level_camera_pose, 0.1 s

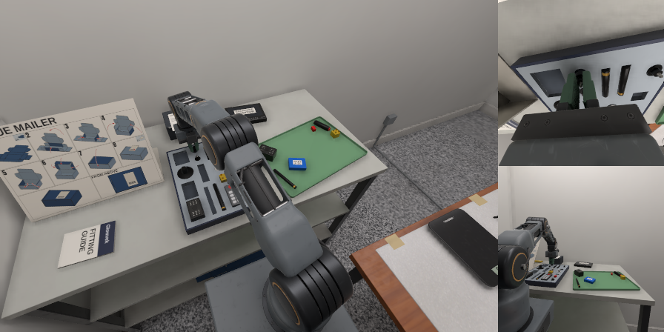R -214 613 610, 0 100 0, 92 0 39, 10. Base. Head -21 50. Camera 672, 0 77 64, 100 0 0
R446653402500600500592500539010 B500500500 E500500

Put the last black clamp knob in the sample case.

R446655402500600500592500539000
